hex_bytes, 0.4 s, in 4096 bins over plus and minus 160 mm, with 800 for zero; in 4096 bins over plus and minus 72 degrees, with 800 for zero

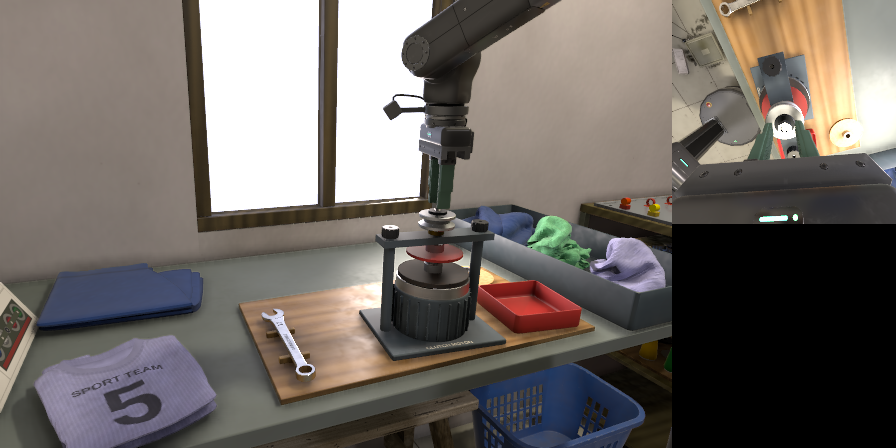R 176 168 754, 0 100 0, -14 0 99, 31. Base. Camera 423, 0 28 96, 100 -2 0

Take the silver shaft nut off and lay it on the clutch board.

8008037FF7FF7FD719FFF800800800
